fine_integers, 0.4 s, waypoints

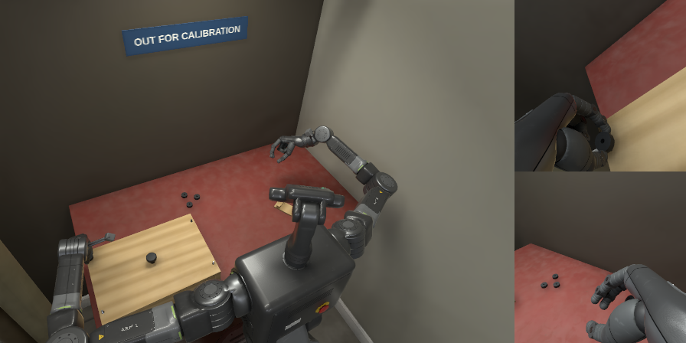R 522 -293 1092, -10 64 -76, 96 25 9, 22, tips 15 28 125, 24 66 125, 6 66 126, -10 41 66, -21 39 60. L 467 497 964, 0 0 -100, -100 -4 0, 7, tips 5 -32 124, 25 -62 125, 7 -45 69, -10 -42 61, -21 -40 55. Base. Camera -318 369 2026, 59 -41 -69, -49 -87 9
52198,-29329,109215,-15302,-20513,-6601,2227,1500,2848,12477,2408,6555,12548,639,6594,12555,-987,4057,6604,-2136,3922,5981,46695,49652,96396,-22575,21781,5,667,537,-3171,12426,2531,-6200,12539,679,-4477,6924,-1008,-4219,6146,-2136,-4016,5520,0,0,0

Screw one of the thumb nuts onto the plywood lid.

52223,-29325,109202,-15294,-20501,-6607,2215,1492,2814,12395,2410,6549,12549,648,6603,12496,-993,4036,6536,-2083,3939,5896,46727,49700,96343,-22569,21789,11,400,-236,-3293,12412,3289,-6193,12529,671,-4488,6864,-1013,-4218,6167,-2102,-4019,5515,12,-6,0
